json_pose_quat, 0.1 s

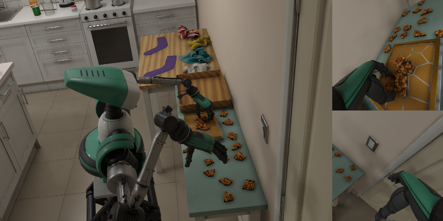R 318 -395 421, 3 -1 -100, 100 0 3, 96, tips 15 -12 123, 21 106 124, 4 106 125, -13 107 122, -28 104 102. L 497 381 38, 2 -2 -100, -69 73 -2, 50, tips 15 -14 124, 24 -79 125, 6 -80 125, -10 -40 65, -21 -39 59. Base. Camera 131 -1295 1229, 8 83 -54, 98 -17 -12
{"right": {"position": [0.318, -0.395, 0.421], "rotation": [0.012, 0.707, 0.707, 0.008], "gripper": 0.096, "thumb": [0.015, -0.012, 0.123], "index": [0.021, 0.106, 0.124], "middle": [0.004, 0.106, 0.125], "ring": [-0.013, 0.107, 0.122], "little": [-0.028, 0.104, 0.102]}, "left": {"position": [0.497, 0.381, 0.038], "rotation": [0.005, -0.369, 0.929, -0.011], "gripper": 0.050, "thumb": [0.015, -0.014, 0.124], "index": [0.024, -0.079, 0.125], "middle": [0.006, -0.080, 0.125], "ring": [-0.010, -0.040, 0.065], "little": [-0.021, -0.039, 0.059]}, "base": [0.000, 0.000, 0.000]}

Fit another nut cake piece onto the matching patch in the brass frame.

{"right": {"position": [0.317, -0.395, 0.421]}, "left": {"position": [0.498, 0.379, 0.053], "thumb": [0.015, -0.015, 0.124], "little": [-0.022, -0.039, 0.058]}}
